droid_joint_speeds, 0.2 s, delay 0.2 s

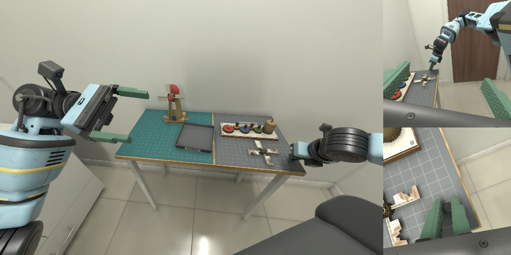R joints 72 105 -63 131 54 -57 -102, 386 -517 31, 40 -26 -88, -54 -84 0, 14. L joints 84 16 -23 93 -59 86 -63, 473 27 297, -40 -91 -7, -86 40 -31, 110. Torso joints 354. Head -17 41. Camera 213 -25 463, 72 -22 -66, -29 -96 0

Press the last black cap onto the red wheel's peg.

[0.13, -0.72, 0.54, -0.23, 0.15, -0.74, -0.36, 1.00, 0.00, 0.01, 0.00, 0.02, 0.00, -0.01, 0.01, 0.00, 0.000, 0.00, 0.00]
